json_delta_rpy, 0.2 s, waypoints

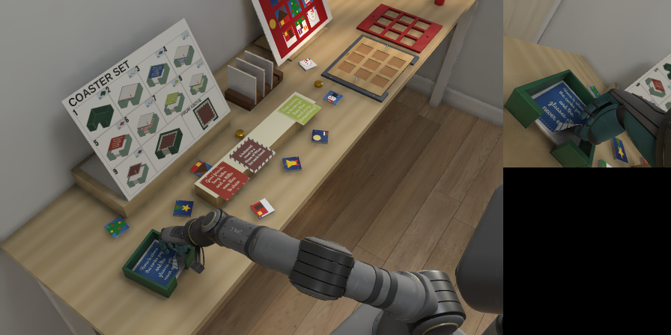R 572 241 36, 13 6 -99, 90 40 15, 13, tips 13 25 104, 17 52 105, 1 50 105. Base. Camera -32 515 1094, 49 -43 -76, -66 -75 0

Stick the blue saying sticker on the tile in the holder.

{"arm": {"position": {"x": -0.1, "y": 0.0, "z": 0.4}, "grip": 0.21, "thumb": {"thumb_x": 0.8, "thumb_y": -3.6, "thumb_z": -0.2}, "index": {"index_x": -0.2, "index_y": 0.4, "index_z": 0.1}, "middle": {"middle_x": 0.5, "middle_y": 1.3, "middle_z": 0.4}}, "base": {"forward": -0.1, "left": 0.1, "turn_left": 0.0}}
